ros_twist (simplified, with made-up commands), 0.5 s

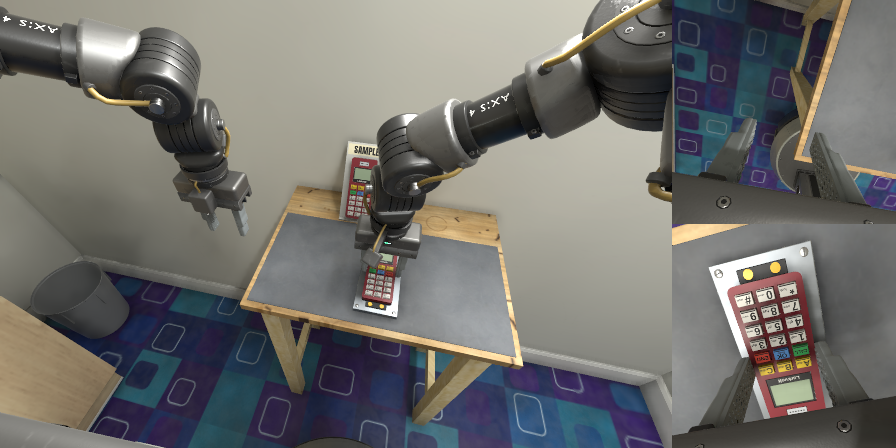R 490 -20 32, 0 0 -100, 6 100 0, 57. L 480 281 111, 0 0 -100, -6 -100 0, 52. Base. Camera 125 13 541, 67 11 -73, 17 -99 0

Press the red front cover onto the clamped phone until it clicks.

right_twist: {linear: {x: 0.000, y: -0.001, z: 0.019}, angular: {x: 0.00, y: -0.01, z: 0.00}}
right_gripper: {position: 0.070}
left_twist: {linear: {x: 0.000, y: 0.000, z: 0.000}, angular: {x: 0.00, y: 0.00, z: 0.00}}
left_gripper: {position: 0.052}
cmd_vel: {linear: {x: 0.000, y: 0.000}, angular: {z: 0.000}}
